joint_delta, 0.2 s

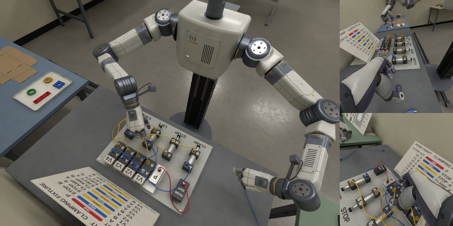R joints 63 39 -63 108 67 -64 40, 533 -34 217, -17 29 -94, 86 50 0, 22, tips 15 20 124, 16 71 125, 7 43 74, -10 40 66, -21 39 59. L joints 58 67 -62 74 126 -90 -60, 462 390 170, -40 -19 -89, -33 94 -5, 23, tips 16 -18 107, 17 -69 108, 6 -44 74, -10 -40 66, -22 -39 59. Torso joints 764. Base. Camera 814 210 897, -51 -26 -82, -50 87 3

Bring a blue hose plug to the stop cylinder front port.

R500499499501497500502487t501511498i501489498m500500499r500500499l501500500 L492461486397484451411495t501496499i501505498m500500499r500500500l501500499 B500500500
